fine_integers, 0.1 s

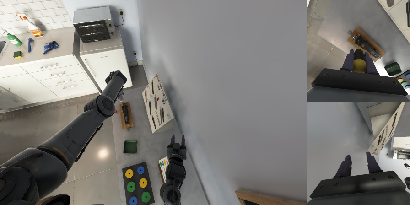R 437 -14 299, 87 19 -46, -35 89 -29, 46. L 541 513 192, -2 -1 -100, -29 -96 1, 30. Base. Camera 218 32 1012, 44 24 -87, 48 -88 0
43682,-1381,29874,-5568,19693,-729,4573,54052,51338,19152,30956,-4669,-226,2990,0,0,0

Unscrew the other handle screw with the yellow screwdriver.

43658,-1403,29877,-5568,19695,-730,4573,54063,51342,19052,30917,-4798,-229,22,-1,2,2
